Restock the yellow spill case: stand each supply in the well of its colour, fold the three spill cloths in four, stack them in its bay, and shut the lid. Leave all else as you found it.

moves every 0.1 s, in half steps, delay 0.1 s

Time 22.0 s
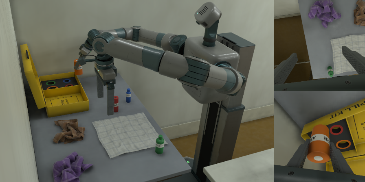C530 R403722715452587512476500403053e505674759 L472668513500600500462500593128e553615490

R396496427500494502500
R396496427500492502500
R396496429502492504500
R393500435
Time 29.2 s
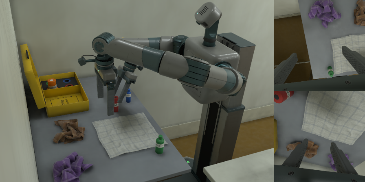C530 R479715600464590476557501418064e465671692 L472668513500600500462500593128e553614490

R609510403496468500500
R608514405496468502500
R610518407496466502500
R610520407496464502500
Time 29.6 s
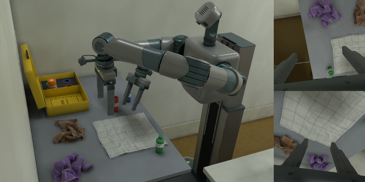C530 R497717584469590468571500430064e464670671 L472668512500600500462500593128e553614490

R612522409496462502500
R612524409494462503500
R612526411494462503500
R612526411494462503500
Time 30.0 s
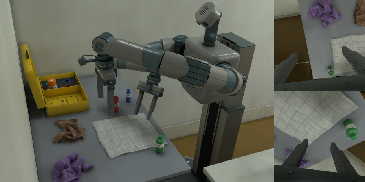C530 R515721569475588460584500446064e467674650 L472668512500600500462500593128e553614490

R610524415494462501500
R594520430496468502500
R573514446496476502500
R543508469498486502500
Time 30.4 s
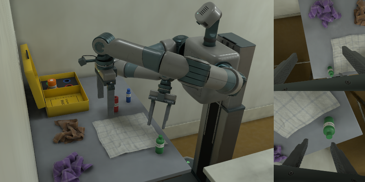C530 R532725555482587454593500464064e473677632 L473668512500600500462500593128e553614490

R521502488498492500500
hold
hold
hold
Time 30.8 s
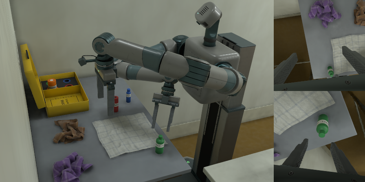C530 R536726552484587452595500469064e475678628 L472668512500600500462500593128e553614490

hold
hold
hold
R499500506
hold
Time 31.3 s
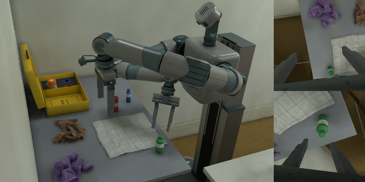C530 R536726552484586452595500469064e475678628 L473668512500600500462500593128e553614490

hold
hold
hold
R504516502
R508536503
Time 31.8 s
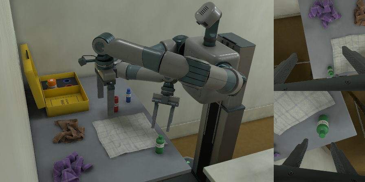C530 R536727552484586452595500469064e475678628 L473668512500600500462500593128e553614490

R510562501
R510576499
R506586495e511568513
R503584490
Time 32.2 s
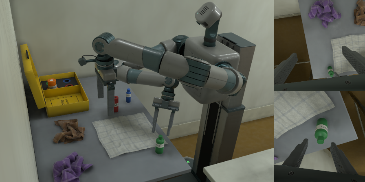C530 R537735552484587452595500469064e476684628 L473668512500600500462500593128e553614490

R499572488
R497552490
R499530494
hold
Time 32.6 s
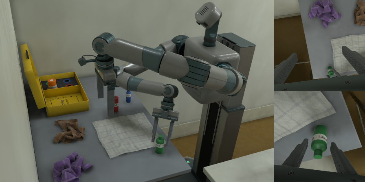C530 R537747550484587452595500469064e478693630 L472668512500600500462500593128e553614490

hold
hold
R500498502500500500495
hold
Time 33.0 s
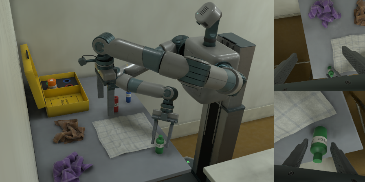C530 R537749549484586452595500469064e478694630 L473668512500600500462500593128e553614490

R500498502500500500495
hold
R502498502500500500495
hold
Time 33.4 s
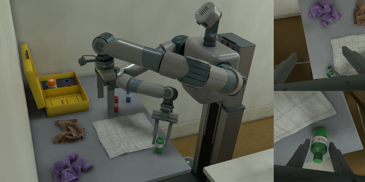C530 R536749549484587452595500469054e478694630 L472668512500600500462500593128e553614490

R502498502500500500495
hold
R500498502500500500495
hold
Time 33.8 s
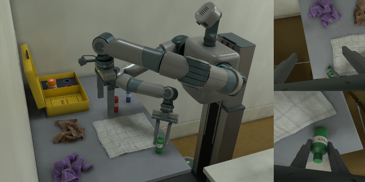C530 R536749549484587453595500469044e478694630 L472668512500600500462500593128e553614490

R500498502500500500495
hold
hold
R502498502498500500505
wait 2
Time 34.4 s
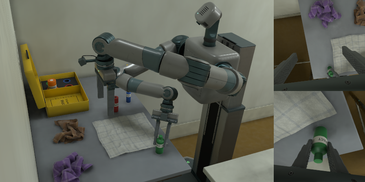C530 R536749549485587453595500469040e478694630 L473668512500600500462500593128e553614490

hold
R500470504
R498438506
R491398507
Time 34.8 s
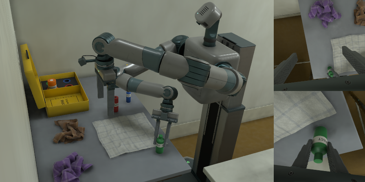C530 R536748549485586452595500469040e478694630 L472668512500600500462500593128e553614490

R485380515e482418498
R465382531500506502500e472420522
R443402551500512500500e465434553
R420432572500520500500e459458587
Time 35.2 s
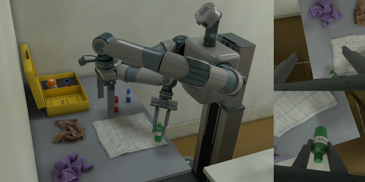C530 R533729552484586452595500467040e475682630 L473668512500600500462500593128e553615490

R404460586500526500500
R396478594500528500500
R392484595500528502500
R391486597500528502500
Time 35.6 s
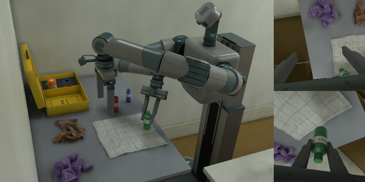C530 R517723566478586455589499455040e468676646 L472668512500600500462500593128e553614490

R393486597500528500500
R393488597500528500500
R393488597502528500500
R393488597502526502500
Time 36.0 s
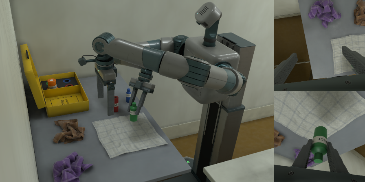C530 R499721581471586459581499441040e464674669 L472668512500600500462500593128e554614490

R395488600500526502500
R395490600500526500500
R397490602500526500500
R399490602500526500500
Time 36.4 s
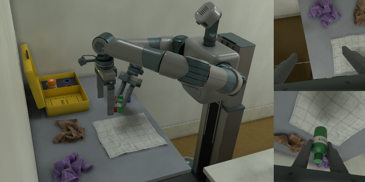C530 R481719598465587464571500430040e465672693 L472668513500600500462500593128e554614490

R401492602500524502500
R403494604500524502500
R403494606500524502500
R405494608500524500500
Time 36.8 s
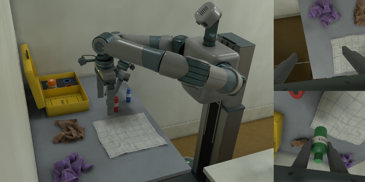C530 R464719614460586469561500421040e472671715 L472668513500600500462500593128e554614490

R407496609500524500500
R408498611500522500500
R410498611500522502500
R410498611500520502500e552488573
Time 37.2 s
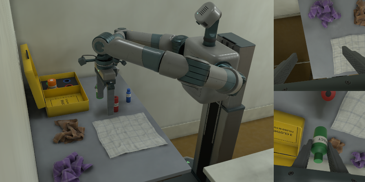C530 R448718633457587474550499413040e480670732 L472668513500600500462500593128e553614490

R412498613502520502500e549486564
R412498613502520500500
R414498613500520500500
R414500613500522500500
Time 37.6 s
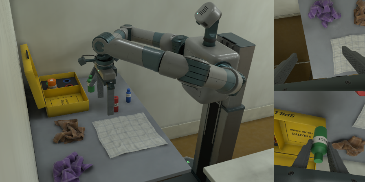C530 R433719651454587480540500408040e489668744 L472668513500600500462500593128e553615490

R414500613500522502500
R414500613500520502500
R414500613502520502500
R414500613502520502500
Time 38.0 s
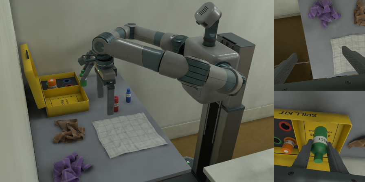C530 R418719670453587485529499404040e496667751 L472668513500600500462500593128e553615490

R416498613502520502500
R416498613500520502500
R414498611500520502500e502494502
R414498611500520502500
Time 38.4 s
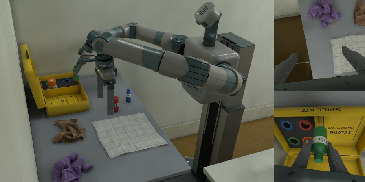C530 R404720689451587490518500402040e499667754 L472668513500600500462500593128e553615490

R414498611502522502500
R413500609502524502500
R407502601502526502500
R395510577
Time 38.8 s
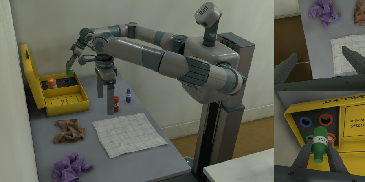C530 R389721707450587497506500400040e498667753 L472668513500600500462500593128e553615490

R384520548
R375530509502504502500
R377534482
R396530469
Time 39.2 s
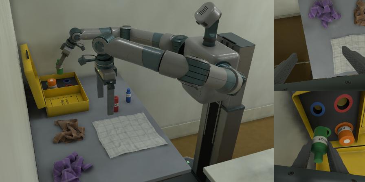C530 R370725716451587499500499400040e488669742 L472668513500600500462500593128e554615490

R422522469
R456510480
hold
hold
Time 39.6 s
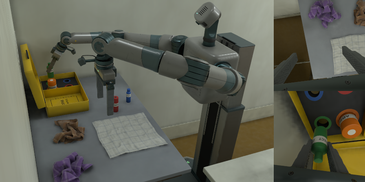C530 R357730712450587500500500400040e476671725 L472668513500600500462500593128e554614490

hold
hold
hold
hold
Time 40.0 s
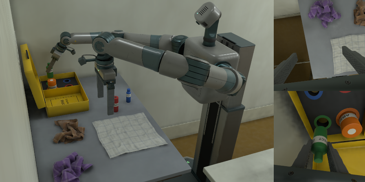C530 R357730712450586500500500400040e476671724 L472668513500600500462500593128e554614490

hold
R504494494
R505494492
hold
hold
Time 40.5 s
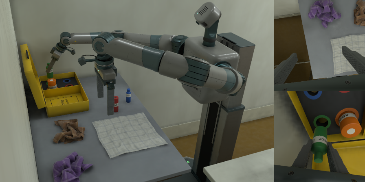C530 R357729711450586500500500400040e476671723 L472668513500600500462500593128e554614490

hold
hold
R506506499
R506518499
R504534498
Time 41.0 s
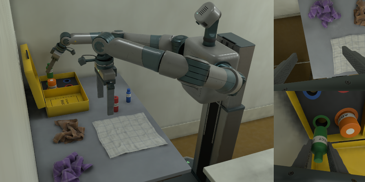C530 R357730711450586500500500400040e476671723 L472668513500600500462500593128e554614490

R504542498
R504540498
R504532498
hold
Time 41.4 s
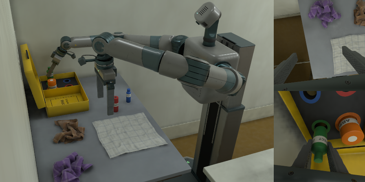C530 R357737711450586500500500400040e476674723 L472668513500600500462500593128e554614490

hold
R504498498
hold
hold
R504504498
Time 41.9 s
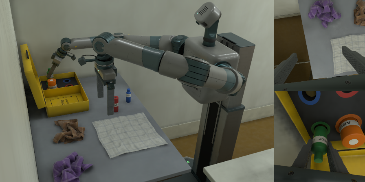C530 R357739710450586500500500400040e476675723 L472668513500600500462500593128e554614490

R504512498
R504522498
R504528498
R504532498
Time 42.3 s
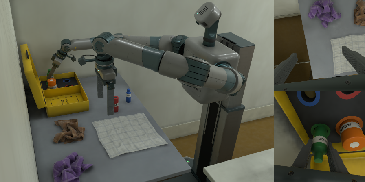C530 R357742710450586500500500400040e476676722 L472668513500600500462500593128e554614490

R504532498
R502526498
R502518498
R504508498
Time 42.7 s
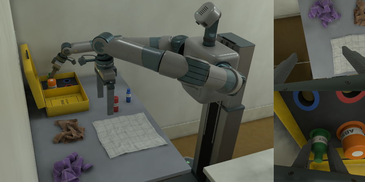C530 R357748710450586500500500400040e476679721 L472668513500600500462500593128e554614490

R504502500
hold
hold
R504496498
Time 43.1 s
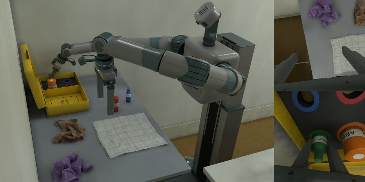C530 R357749711450586500500500400040e475680721 L472668513500600500462500593128e554614490

hold
R504496498500500500510
hold
hold
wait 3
